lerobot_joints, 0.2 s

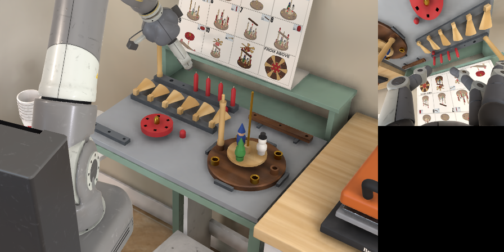R joints -10 34 2 94 -51 43 -16, 746 33 229, 41 -29 -86, 69 72 8, 42, tips 0 -34 176, 30 123 159, 0 32 178, -30 124 157. Torso joints 791. Camera -658 -502 1095, 76 28 -59, 35 -94 2
{"j1.pos": -9.9, "j2.pos": 34.1, "j3.pos": 2.0, "j4.pos": 93.9, "j5.pos": -50.8, "j6.pos": 43.2, "j7.pos": -15.6, "grip.pos": 28, "thumb_x.pos": 0.0, "thumb_y.pos": -33.6, "thumb_z.pos": 175.9, "index_x.pos": 30.3, "index_y.pos": 122.8, "index_z.pos": 158.7, "middle_x.pos": 0.0, "middle_y.pos": 31.9, "middle_z.pos": 178.3, "ring_x.pos": -30.3, "ring_y.pos": 124.5, "ring_z.pos": 157.0, "t1.pos": 790.5}

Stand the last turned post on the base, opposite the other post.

{"j1.pos": -9.7, "j2.pos": 38.4, "j3.pos": 4.4, "j4.pos": 86.4, "j5.pos": -50.2, "j6.pos": 44.4, "j7.pos": -21.8, "grip.pos": 28, "thumb_x.pos": 0.0, "thumb_y.pos": -33.8, "thumb_z.pos": 175.8, "index_x.pos": 30.3, "index_y.pos": 125.2, "index_z.pos": 156.4, "middle_x.pos": 0.0, "middle_y.pos": 32.2, "middle_z.pos": 178.2, "ring_x.pos": -30.3, "ring_y.pos": 124.9, "ring_z.pos": 156.6, "t1.pos": 790.6}
